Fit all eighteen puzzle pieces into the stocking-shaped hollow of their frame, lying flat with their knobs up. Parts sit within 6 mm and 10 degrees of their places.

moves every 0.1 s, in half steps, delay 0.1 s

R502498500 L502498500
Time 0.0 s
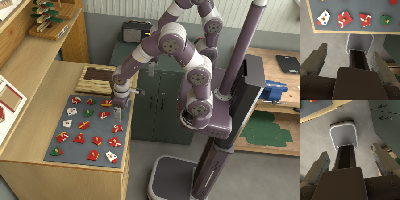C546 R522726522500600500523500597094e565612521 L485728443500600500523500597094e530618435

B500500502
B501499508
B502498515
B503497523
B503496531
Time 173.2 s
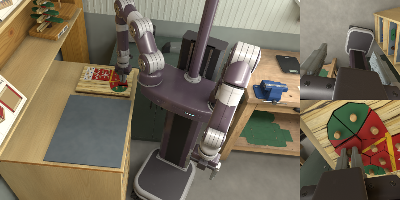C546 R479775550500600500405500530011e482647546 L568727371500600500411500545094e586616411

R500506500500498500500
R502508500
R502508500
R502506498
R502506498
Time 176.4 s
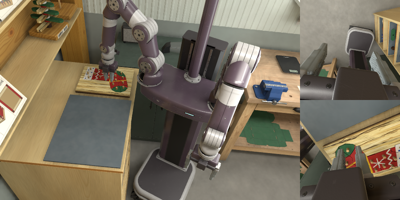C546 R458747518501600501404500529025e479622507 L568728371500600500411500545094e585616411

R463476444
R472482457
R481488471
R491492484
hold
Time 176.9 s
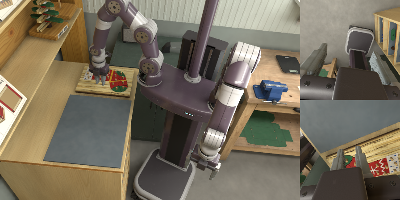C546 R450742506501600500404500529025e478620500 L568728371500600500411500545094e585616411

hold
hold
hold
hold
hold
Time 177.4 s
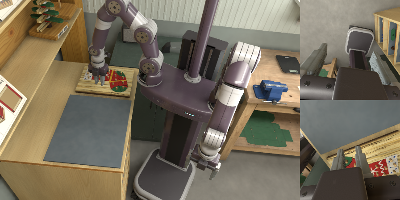C546 R450742506500600500404500529025e478620500 L568728371500600500411500545094e585616411

hold
hold
hold
hold
hold
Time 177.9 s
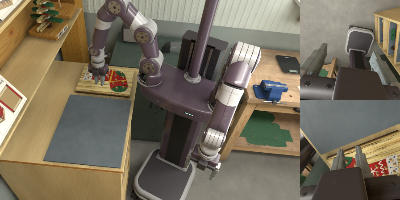C546 R450742506500600500404500529025e478620500 L568728371500600500411500545094e585616411

hold
hold
hold
hold
hold
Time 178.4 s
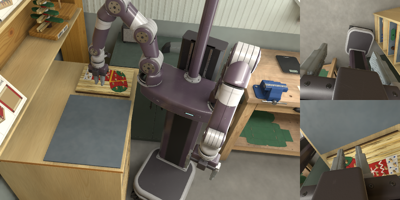C546 R450742506500600500404500529025e478620500 L568728371500600500411500545094e585616411

done
